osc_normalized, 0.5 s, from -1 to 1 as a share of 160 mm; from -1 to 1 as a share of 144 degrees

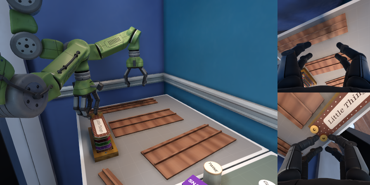R 240 97 93, 0 0 -100, -66 -75 -1, 24, tips 18 -20 147, 18 20 147, -18 11 143, -18 -11 143. L 515 287 140, 0 0 -100, 94 -35 0, 67, tips 18 42 147, 18 -42 146, -18 -42 147, -18 42 147. Base. Camera 241 -589 386, 30 90 -31, 94 -33 -5

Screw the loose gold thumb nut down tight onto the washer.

[0.041, -0.127, 0.132, 0.000, 0.000, 0.000, 0.10, 0.003, -0.113, 0.001, 0.000, 0.115, 0.000, 0.000, 0.167, 0.022, 0.000, -0.164, 0.022, 0.000, 0.000, 0.000, 0.000, 0.000, 0.000, -0.07, 0.000, 0.000, 0.000, 0.000, 0.000, 0.000, 0.000, 0.000, 0.000, 0.000, 0.000, 0.000, 0.000, 0.000, 0.000]
